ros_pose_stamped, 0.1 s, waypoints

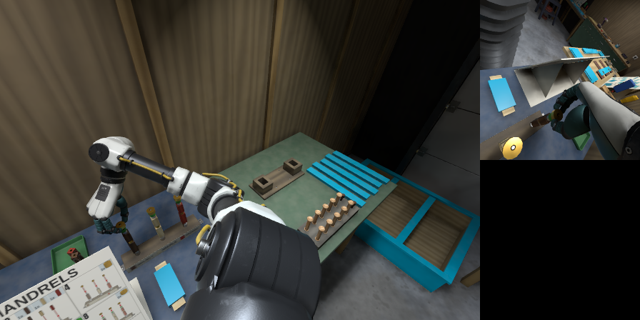R 425 -375 1008, 0 0 -100, 13 99 0, 17, tips 15 29 124, 23 61 125, 6 61 125, -10 43 56, -22 42 51. Base. Head -79 40. Camera 8 -89 1559, 15 -75 -64, -98 -20 0
pose: {position: {x: 0.4254, y: -0.3748, z: 1.0076}, orientation: {x: -0.064, y: -0.998, z: 0.001, w: 0.000}}
gripper: {position: 0.0173}
thumb: {thumb_x: 0.0148, thumb_y: 0.0288, thumb_z: 0.1242}
index: {index_x: 0.0234, index_y: 0.0607, index_z: 0.1248}
middle: {middle_x: 0.0058, middle_y: 0.0614, middle_z: 0.1247}
ring: {ring_x: -0.0101, ring_y: 0.0431, ring_z: 0.0560}
little: {little_x: -0.0219, little_y: 0.0416, little_z: 0.0513}
base: {forward: 0.0000, left: 0.0000, turn_left: 0.000}
head: {pan: -1.370, tilt: 0.694}

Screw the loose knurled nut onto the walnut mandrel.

pose: {position: {x: 0.4257, y: -0.3761, z: 1.0071}, orientation: {x: -0.298, y: -0.954, z: 0.001, w: 0.001}}
gripper: {position: 0.0031}
thumb: {thumb_x: 0.0145, thumb_y: 0.0380, thumb_z: 0.1222}
index: {index_x: 0.0234, index_y: 0.0588, index_z: 0.1248}
middle: {middle_x: 0.0058, middle_y: 0.0557, middle_z: 0.1228}
ring: {ring_x: -0.0100, ring_y: 0.0427, ring_z: 0.0559}
little: {little_x: -0.0211, little_y: 0.0403, little_z: 0.0526}
base: {forward: -0.0001, left: 0.0000, turn_left: 0.000}
head: {pan: -1.368, tilt: 0.694}
